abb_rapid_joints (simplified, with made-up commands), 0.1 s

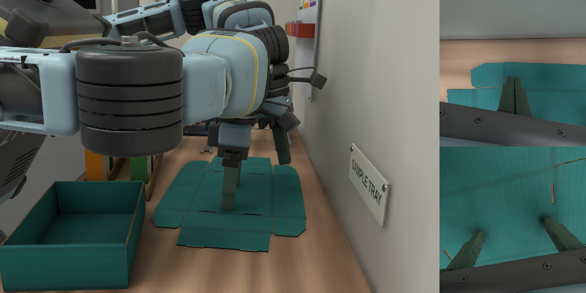R joints 121 23 -89 100 93 -92 80, 481 -65 854, -7 0 -100, -5 -100 0, 95. L joints 141 15 -111 89 -84 70 -123, 577 45 883, 23 -1 -97, -24 -97 -5, 0. Torso joints 329. Base. Camera 500 -756 1124, -5 96 -27, 100 6 2
T_ROB_R: MoveAbsJ [121.3,23.3,-88.7,99.9,93.0,-91.8,79.7], v10, fine, tool0;
T_ROB_R: g_MoveTo 94.8;
T_ROB_L: MoveAbsJ [140.8,15.3,-111.1,88.9,-83.9,70.2,-122.6], v10, fine, tool0;
T_ROB_L: g_MoveTo 0.0;
Set_torso [328.9];
Set_base [0.0,0.0,0.0];

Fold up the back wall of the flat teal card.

T_ROB_R: MoveAbsJ [119.6,23.2,-89.7,99.3,91.4,-90.5,79.2], v80, fine, tool0;
T_ROB_R: g_MoveTo 95.3;
T_ROB_L: MoveAbsJ [138.2,11.3,-111.8,82.5,-89.1,66.6,-126.2], v300, fine, tool0;
T_ROB_L: g_MoveTo 5.0;
Set_base [-0.3,0.0,0.0];
